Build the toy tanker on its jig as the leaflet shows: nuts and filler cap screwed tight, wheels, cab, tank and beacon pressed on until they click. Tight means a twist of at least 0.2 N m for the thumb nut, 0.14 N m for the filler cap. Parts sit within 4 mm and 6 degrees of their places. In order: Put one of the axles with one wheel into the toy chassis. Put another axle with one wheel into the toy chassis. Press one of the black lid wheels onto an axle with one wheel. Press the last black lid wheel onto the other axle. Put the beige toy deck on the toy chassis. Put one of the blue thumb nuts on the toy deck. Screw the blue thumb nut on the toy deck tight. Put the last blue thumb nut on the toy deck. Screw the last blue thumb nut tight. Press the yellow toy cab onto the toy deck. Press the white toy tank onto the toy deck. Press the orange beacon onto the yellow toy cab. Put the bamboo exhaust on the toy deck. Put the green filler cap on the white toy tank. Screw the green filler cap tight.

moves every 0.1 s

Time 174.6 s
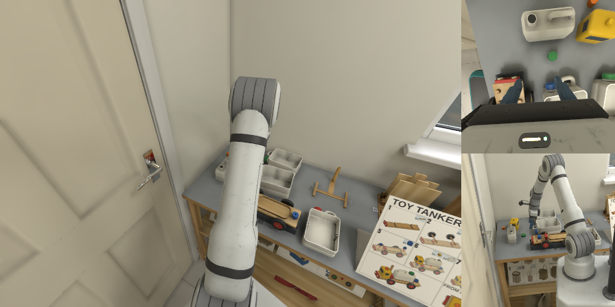C539 R515664418483597515550496587068e512545345 E449539

R501497561509507513500
R501496560509507514514
R501496557509506513500
R501496553508506512509
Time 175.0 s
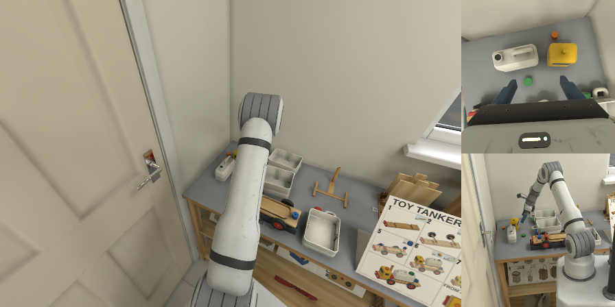C539 R515663447464588531560496580090e517558355 E449539

R500497547507505512500
R500500541506504511505
R499504534505504508500
R497508526504503506500
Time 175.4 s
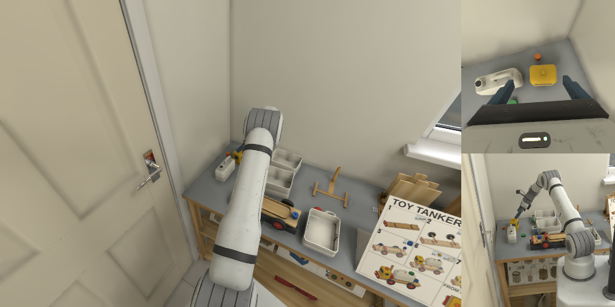C539 R515662466454579540565500576102e520572363 E449539

R496510516
R497511508
R498507503
R499504501
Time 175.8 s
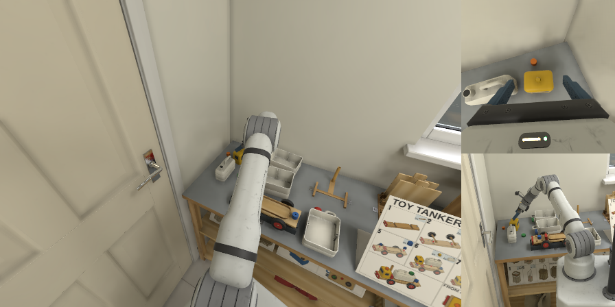C539 R514666470452577542566500575102e521578366 E449539

hold
hold
hold
R498509501501501501496
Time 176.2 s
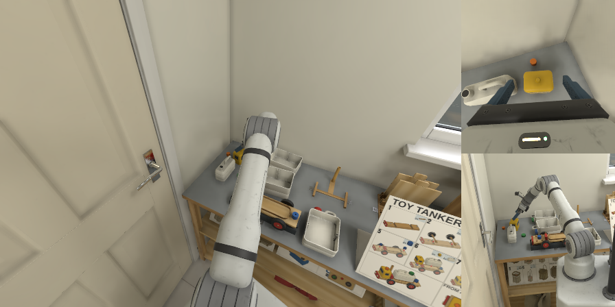C539 R514667471452577542566500575102e520578366 E449539

R496518502501501501492
R495522503500501500500
R495522504500501500495
R495519504
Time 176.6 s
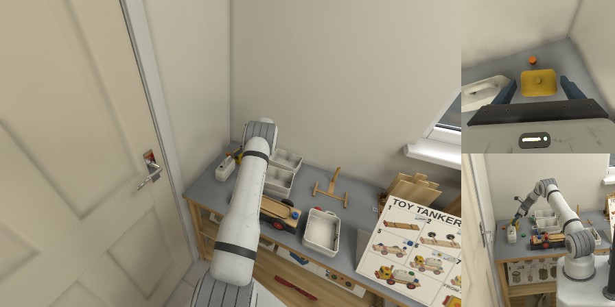C539 R511676472452576543567500574092e520583369 E449539

R496517504
R497512503
R498509502
hold
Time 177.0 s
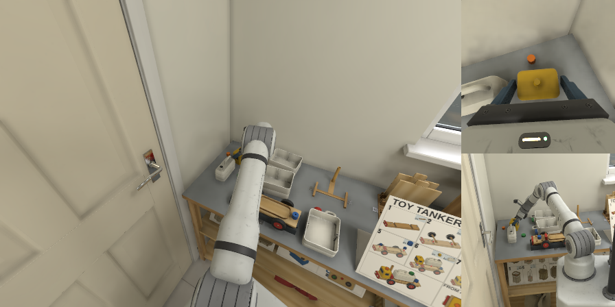C539 R510681473452576544567500574092e519588370 E449539

R499501500500500500476
hold
hold
hold
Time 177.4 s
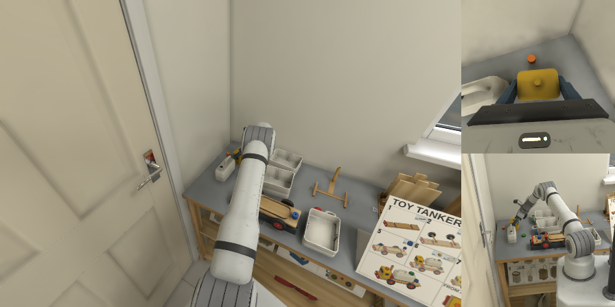C539 R510681473452576544567500574080e519588370 E449539

hold
hold
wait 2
R501487500502499499500
R501473499503496496500
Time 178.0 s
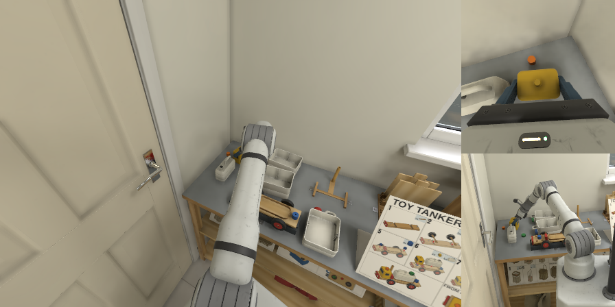C539 R510678473453576544566498575079e519587370 E449539

R501464498507487490500
R501464498510478484500
R502467498511474480500
R502469497511473478500
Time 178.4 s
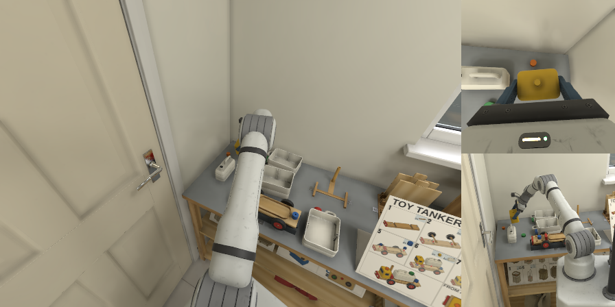C539 R511663472458581542535472589079e517577366 E449539

R502471497511472478500
R503471496511472478500
R503472493509472478500
R502473489507472477500
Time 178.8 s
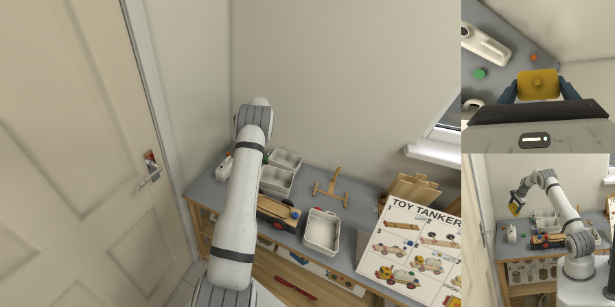C539 R512651470469587539483455588079e514568362 E449539

R501476483504471477500
R502479477501471478500
R502482471497470479500
R501484465493470480500
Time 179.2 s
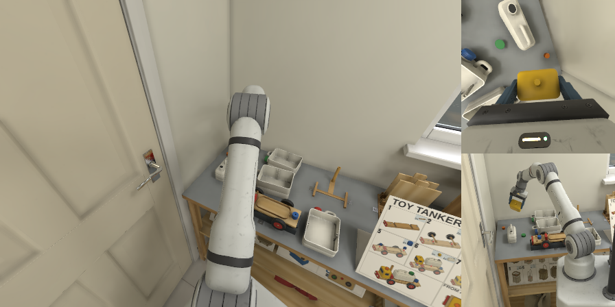C539 R513642459484594529434468568079e509557356 E449539

R500487459491470481500
R501490453489469482500
R501493448487469484500
R501495446486469485500
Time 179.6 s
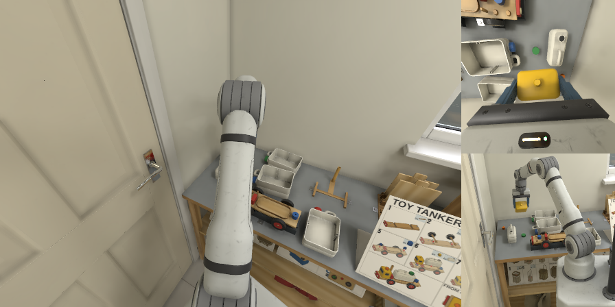C539 R514638438501600509405498531079e505547348 E449539

R500496446485468486500
R500498447485468487500
R501501449484469488500
R501503452483469488500
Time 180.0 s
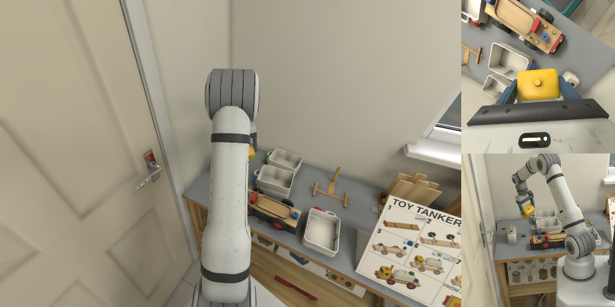C539 R514637416520598492403518482079e500538338 E449539

R501507457481469489500
R501511461480470491500
R502516468480472492500
R502519473481473492500
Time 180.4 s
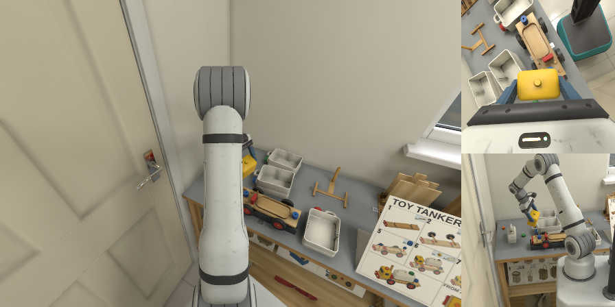C539 R515643400540589479425519436079e495537336 E449539

R501520479482476494500
R502519483483480495500
R502519487485485496500
R501519490488488497500
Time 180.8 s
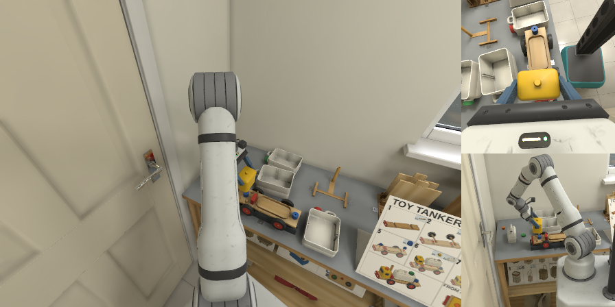C539 R516651393553580471447505415079e491541341 E449539

R500516494492492498500
R500513497496497499500
R500508499
R500504500499500500500
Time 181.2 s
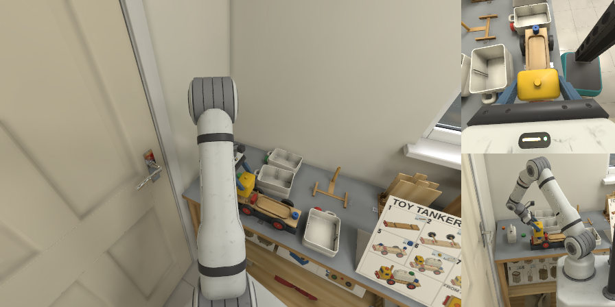C539 R516656392556577470452501412079e490544345 E449539

hold
hold
hold
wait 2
R502505500501501501500
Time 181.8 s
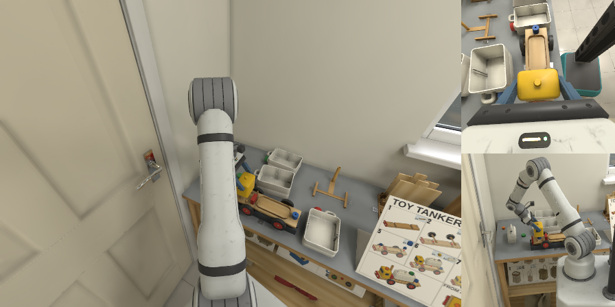C539 R516656392556577469452500412079e490545345 E449539

R504510500
R503510500500501501500
R501508500
R500507500
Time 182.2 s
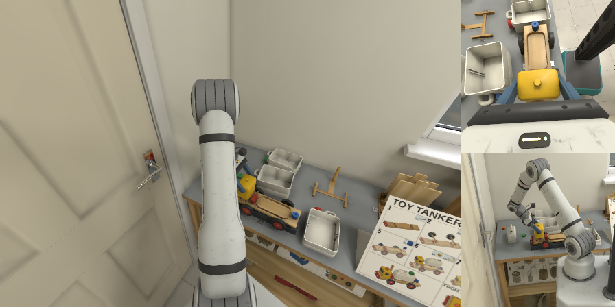C539 R517660392555578469451500413079e491546347 E449539

R500508500
R500507500
R500505500
R500504500
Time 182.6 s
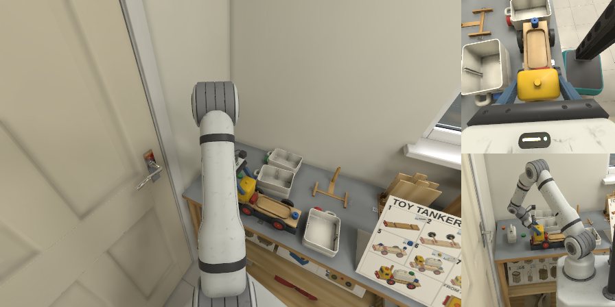C539 R517663392555578469451500413079e490548349 E449539

R500504500
R500504500
hold
R500501500
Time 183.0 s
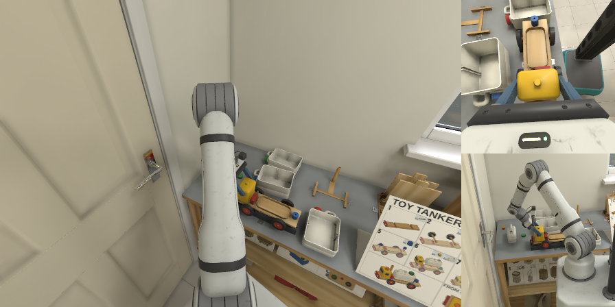C539 R517665392555578469450500413079e490549350 E449539

hold
R500500500
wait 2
R500502500
R500504500
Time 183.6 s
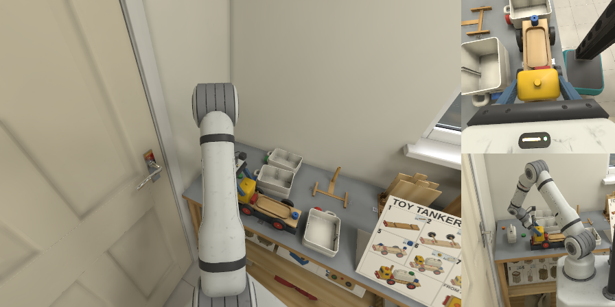C539 R517665392555578469451500413079e490549350 E449539

R500505500
R500505500
R500506500501500501500
R500507500
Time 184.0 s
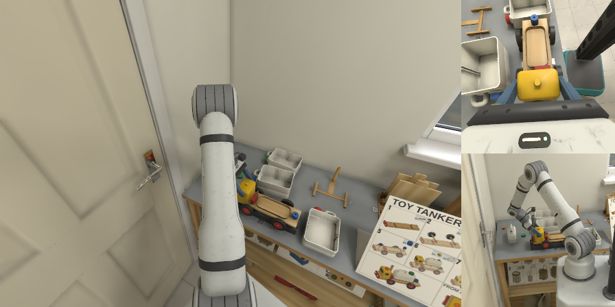C539 R517666392555577469451500413079e490550351 E449539

R500508500
hold
hold
R501504500
R501502500
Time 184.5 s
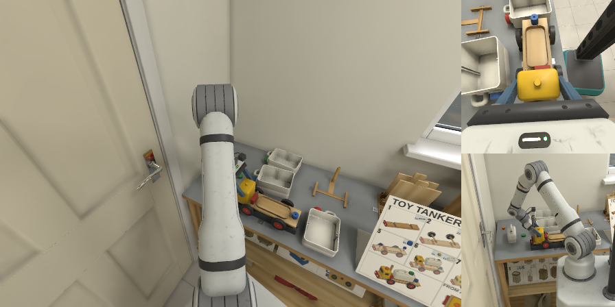C539 R517666392555577469451500413079e490550351 E449539

R501500500
R501498500
hold
hold
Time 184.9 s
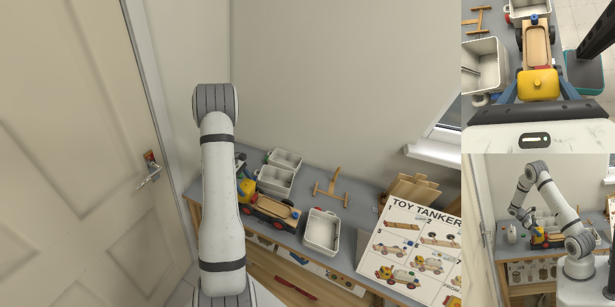C539 R517666392555578469451500413079e490549350 E449539

hold
R500501500
R500502500500500500510
hold
hold
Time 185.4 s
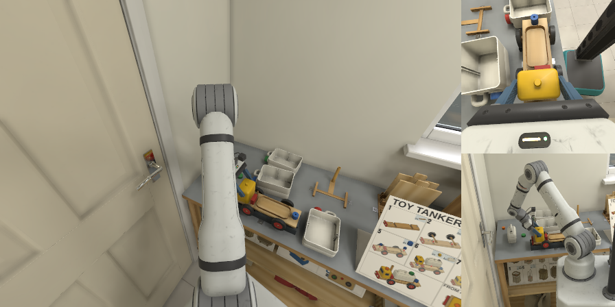C539 R517666392555577469451500413085e490550351 E449539

hold
hold
hold
R498487501
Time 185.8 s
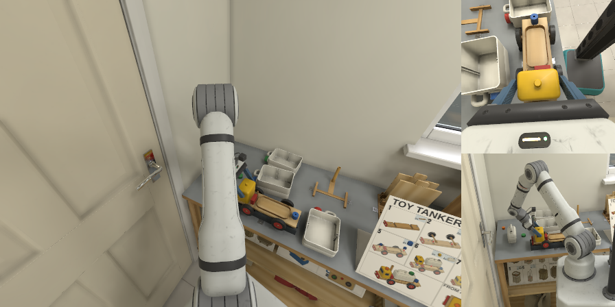C539 R517666392555578469451500413089e490550351 E449539

R494473503500498500496
R487464507500490500500
R481464511500481500492
R478473518500472500500
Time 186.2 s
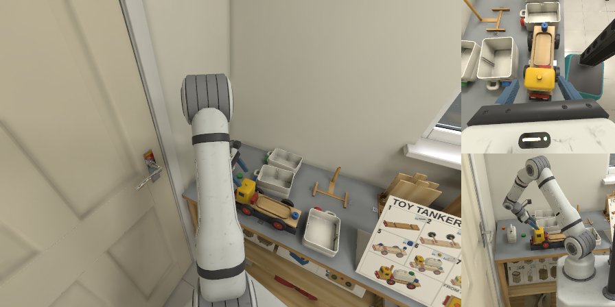C539 R512653395559578478464500407081e487542342 E449539

R478486525500466500500
R479496537500464499500
R480502546500463499500
R481507551500463499500
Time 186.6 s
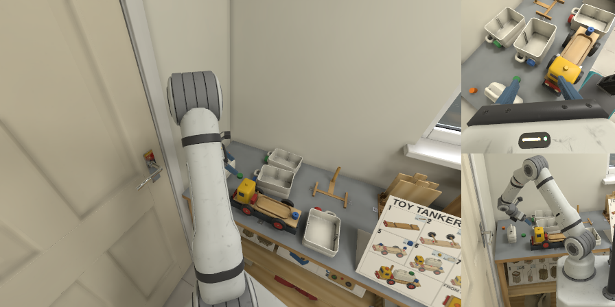C539 R502650413562577515524499403081e482540339 E449539

R481510551501463500500
R481511546501464500500
R481512537501466500500
R482513528501470500500
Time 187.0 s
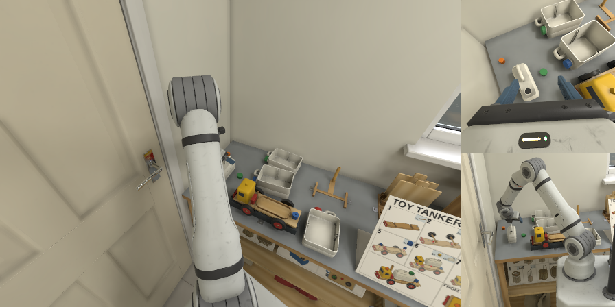C539 R493655431547577544569499428081e481543342 E449539

R484513521501474500500
R487515517501479501500
R491517514500484501500
R497516509500490500500
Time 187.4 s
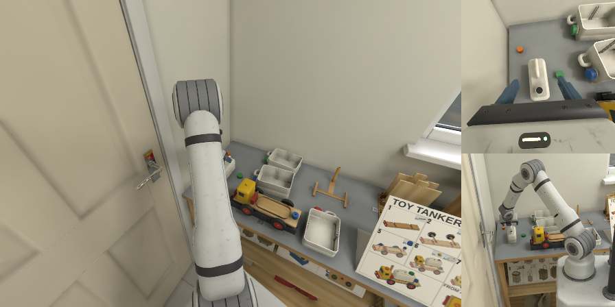C539 R488661438532577555587499450081e482546345 E449539

R501513506
R501508503
R500503502
R500501500
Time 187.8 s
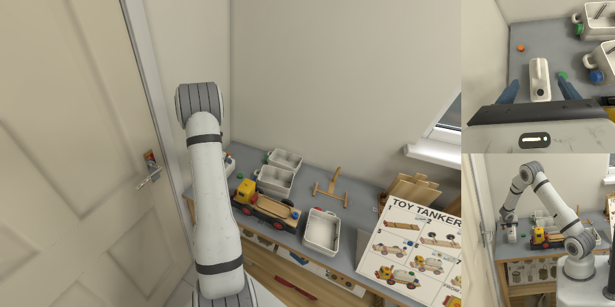C539 R488664440532576556588500452081e482548348 E449539

hold
hold
hold
R502507502500500501496
R504515505500499501493
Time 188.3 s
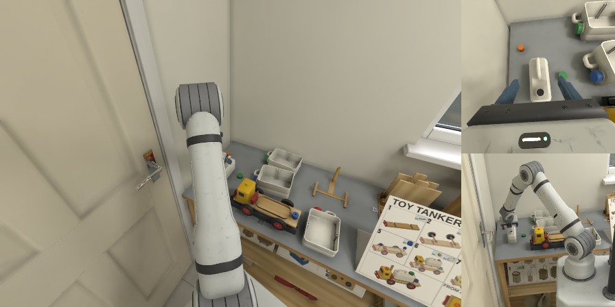C539 R488665440531576556588500452081e482549349 E449539

R506521507
R505523507500500500495
R505522506
R504519506
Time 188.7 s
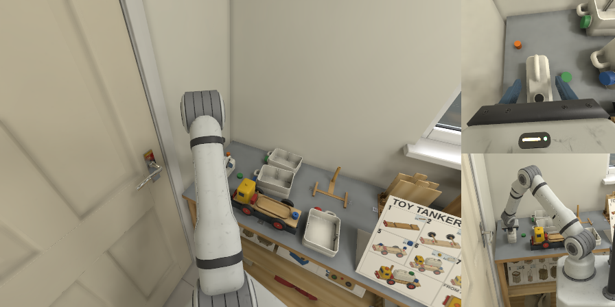C539 R490674443531577556588500452071e482556355 E449539

R503516505
R502513504500500500497
R502510503
R502507502
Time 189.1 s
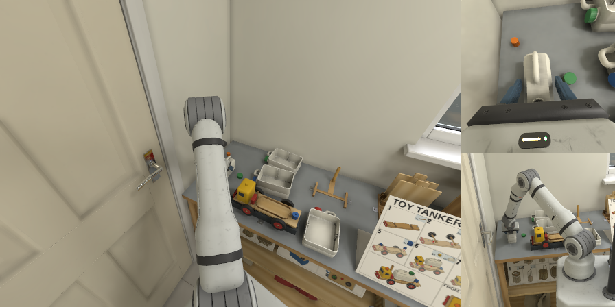C539 R492681445531577556588500452068e483560358 E449539

R501504501
R500501501500500500478
hold
hold
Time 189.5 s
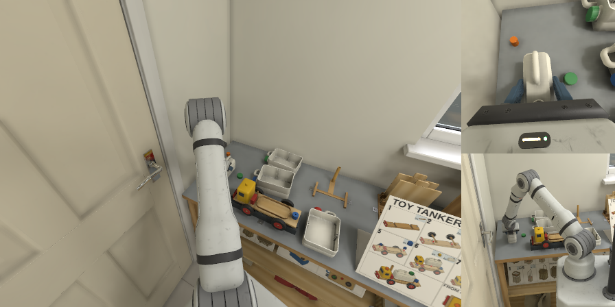C539 R492682445531577556588500452058e483561359 E449539

hold
hold
hold
R501486499502501501500
R502471497503504502500
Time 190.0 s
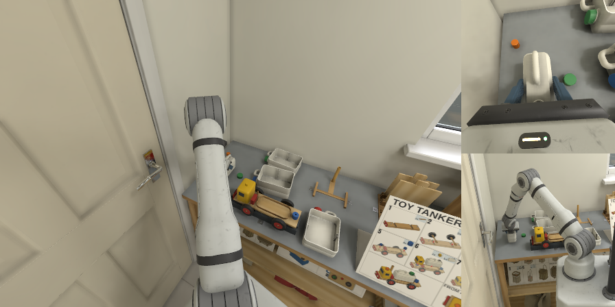C539 R492680445531576557587501452057e483560358 E449539

R506459491505512506500
R511454486508521511500
R514451482510527515500
R516451479510531517500
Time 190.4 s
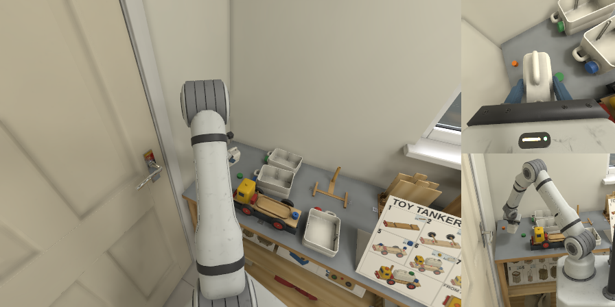C539 R496661440535575556569520431057e485546347 E449539

R516452479510532518500
R516453479511532518500
R515453479511531519500
R515453479511531519500
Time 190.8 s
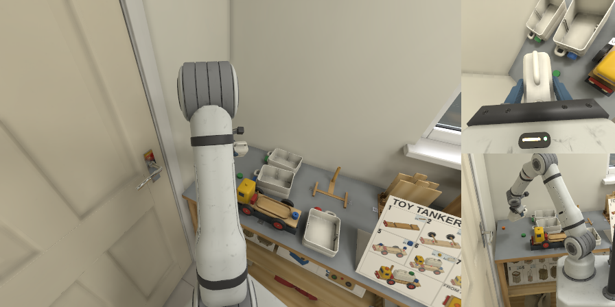C539 R503637429539577551515549414057e489534331 E449539

R514454479511531520500
R514456478512530520500
R513456475512529521500
R513457473511529521500
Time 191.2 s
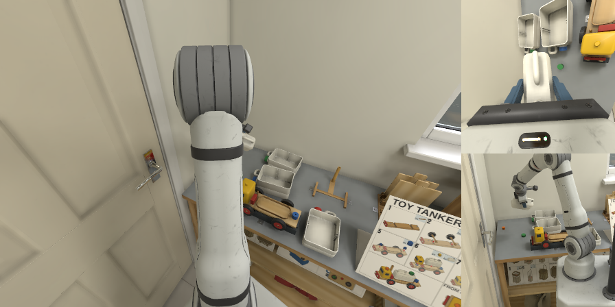C539 R509618419536580548461559429057e493525314 E449539

R512459470510529522500
R511461468510529522500
R510461465510529522500
R510462463510528523500
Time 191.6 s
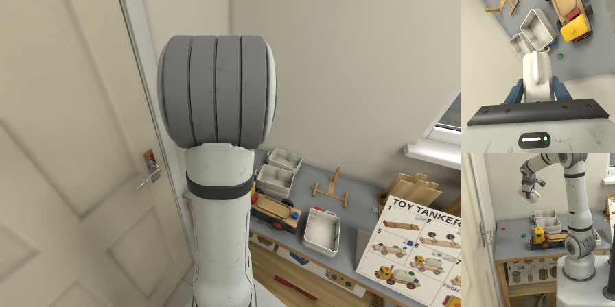C539 R514601404529584546419547465057e496519293 E449539

R509464460511528523500
R509465458511528523500
R509467458511527524500
R510471460510527524500
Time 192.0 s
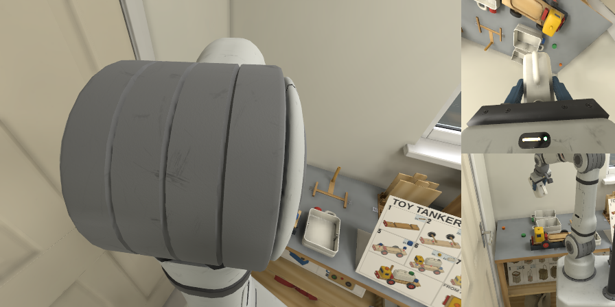C539 R518586386518584551402516509057e495518269 E449539

R510478463509527524500
R511487466507527525500
R512499472504527525500
R512511478500527525500
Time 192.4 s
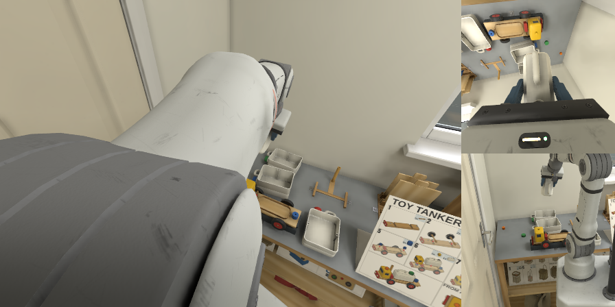C539 R523583373507584553415477548057e489521255 E449539

R512524485497527526500
R513536490494526526500
R513546495491524526500
R512553500489523526500
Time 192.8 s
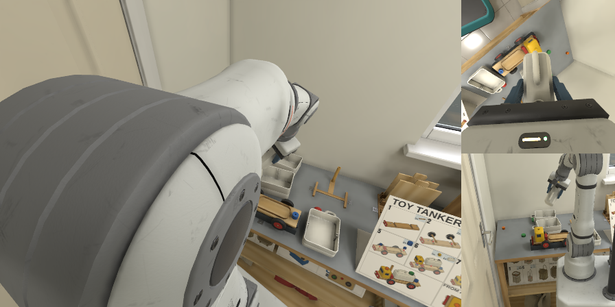C539 R528597369494589545448458575057e489519264 E449539

R512555502488522526500
R512555502487522526500
R511554503487523526500
R511553504488523525500
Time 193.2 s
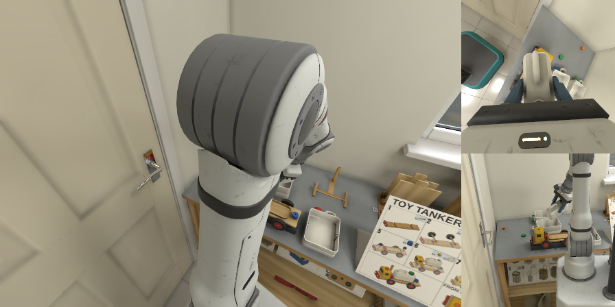C539 R533624370468589533500465594057e503519287 E449539

R511551504488523523500
R510548503489522522500
R509544503490519520500
R508538503492517516500
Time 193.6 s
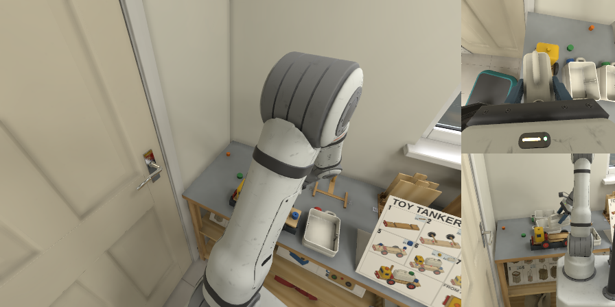C539 R537644372450581531537487592057e523526306 E449539

R506532503493513512500
R504527501494509510500
R502521500496505506500
R501515500498502503500
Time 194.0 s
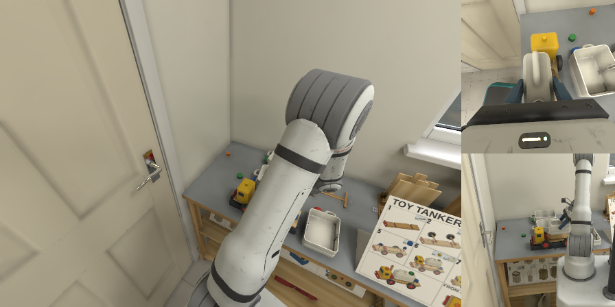C539 R539655372444577531549500587057e534533315 E449539

R500508500
hold
R500501500
hold
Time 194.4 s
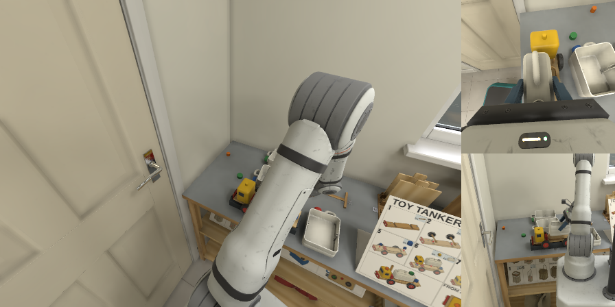C539 R539657372444576531549500587057e536535317 E449539

hold
hold
hold
R503501506
R506502512
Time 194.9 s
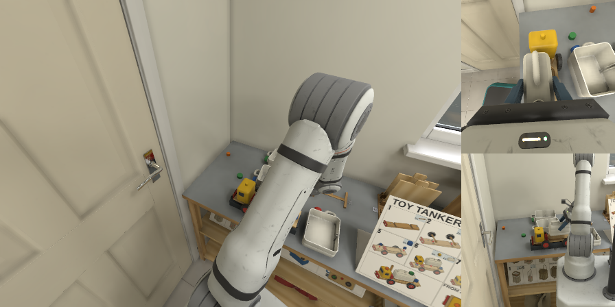C539 R539657374444577531549500587057e536535318 E449539

R506506513500500499500
R505509510
R503510506
R502510503
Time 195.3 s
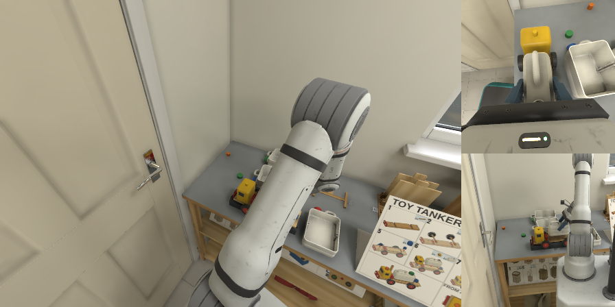C539 R542661378444577531549500587057e538539321 E449539

R501508501
R500506500
R500506499
R500506500
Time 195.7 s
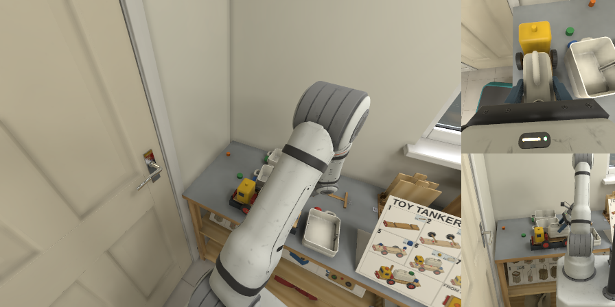C539 R542664378444577531549500587057e540540323 E449539

R500505500
R500504500
hold
hold
R500500500
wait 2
